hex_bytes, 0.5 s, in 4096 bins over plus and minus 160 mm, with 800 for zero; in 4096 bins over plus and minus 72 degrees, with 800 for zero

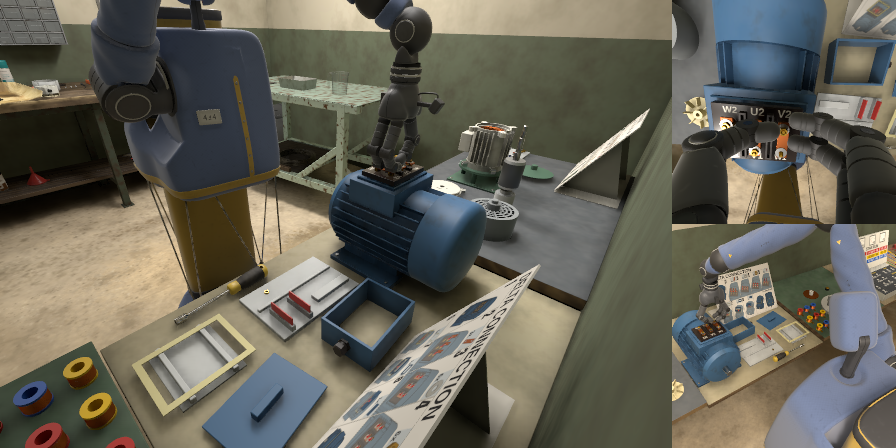R 137 265 706, 0 100 0, -66 0 -75, 9, tips 0 -16 159, 15 15 160, -15 15 160. Camera 534, 1 51 86, 100 -2 0

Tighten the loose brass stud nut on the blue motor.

7F67C28267FC7FE3E7FF18008377FE8007CE80F8007B97FF
